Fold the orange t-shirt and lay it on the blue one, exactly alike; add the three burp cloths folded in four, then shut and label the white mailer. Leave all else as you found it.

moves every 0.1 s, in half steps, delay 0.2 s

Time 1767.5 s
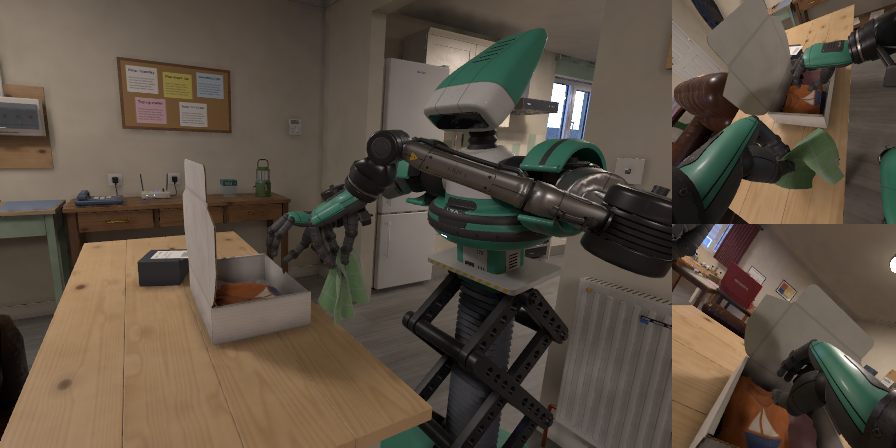C512 R466561452450582474426443464019t515530624i521564625m504564625r487564621l472566609e500545558 L498548409510599512594495465000t515464626i521449626m505450627r487453622l472451609e589522359

R469496540508502484500 L502494524494476499500e486482503
R472498542506502487500 L501494526495476497500e480480506
R473498540506502487500 L500494528496478495500
R474496538506502487500 L500496528499478495500
R474498538507502488500 L498496529498478496500
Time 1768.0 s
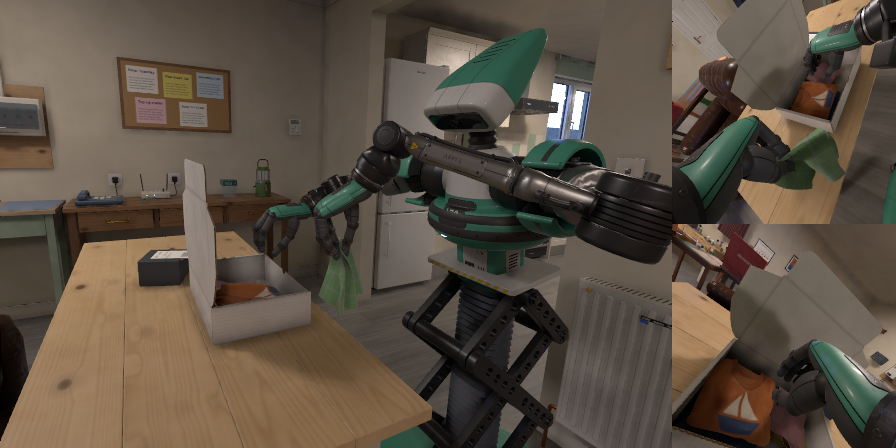C512 R458561463462591482418458462019t515530624i521564625m504564625r487564621l472566609e501538566 L499546416508599509599493487000t515464626i521449626m505450627r487453622l472451609e587519360

R475498537506500490500 L500494531496478495500
R475498537505500489500 L499496532496478495500
R477496538505502489500 L498496534498480496500
R478496536505502489500 L498496534498480496500
R479498531505500489500 L498498534498480496500
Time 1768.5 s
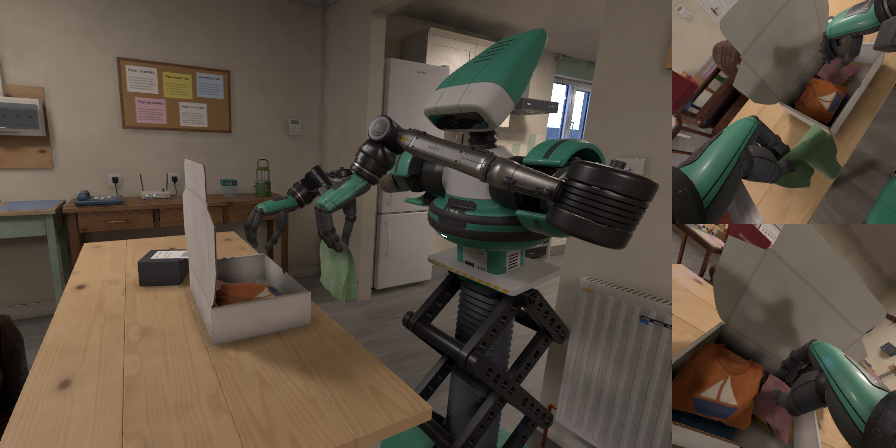C512 R452561472472595487414469460019t515530624i521564625m504564625r487564621l472566609e505532573 L499546423511599508599489506000t516464626i521449626m505450627r487453622l472451609e579515363

R479498531506500490500 L498498534498480496500
R480496532506502490500 L498496534498482496500
R481498531505502489500e505482510 L499496532498482496500
R482498529503500490500 L499498532498482496500
R482496526505500491500 L497498531498484496500
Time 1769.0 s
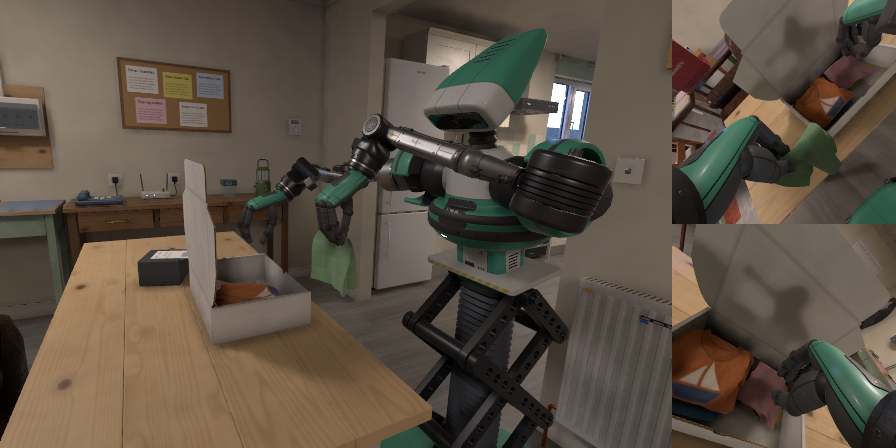C512 R446560483483598492410481460019t515530624i521564625m504564625r487564621l472566609e507528576 L498545434513599508596485526000t516464626i521449626m505450627r487453622l472451609e569512369

R484498526505502491500 L497500531497486498500e473480526
R485496524502502492500 L498500529497486498500e475480527
R487496522502500492500 L498498529498486496500e472492527
R488496521504500493500 L500498528499486497500e475494527
R489498519504500493500 L499498525498488499500
